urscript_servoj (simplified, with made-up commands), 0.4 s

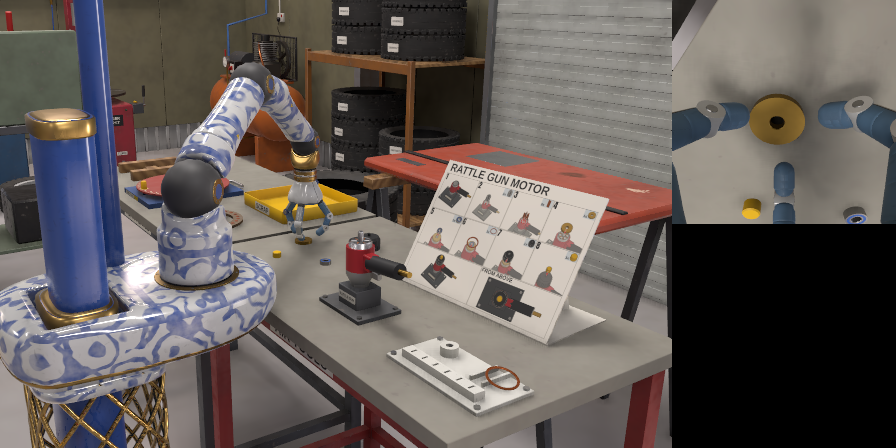R joints -43 56 -6 72 7 52 111, 507 362 23, -1 0 -100, 25 -97 0, 58, tips 0 -37 138, 32 18 138, -32 19 138. Torso joints 588. Base. Camera -423 -1263 637, 51 81 -30, 85 -53 0
servoj([-0.7426, 0.9806, -0.1073, 1.2591, 0.1142, 0.9139, 1.9320])
rq_move(152)
set_thumb([0.000, -0.037, 0.138])
set_index([0.032, 0.018, 0.138])
set_middle([-0.032, 0.019, 0.138])
set_torso([0.588])
set_base([0.000, 0.000, 0.0000])

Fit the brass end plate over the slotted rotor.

servoj([-0.7499, 0.9994, -0.1066, 1.2614, 0.1169, 0.8919, 1.9384])
rq_move(151)
set_base([0.000, 0.000, 0.0002])
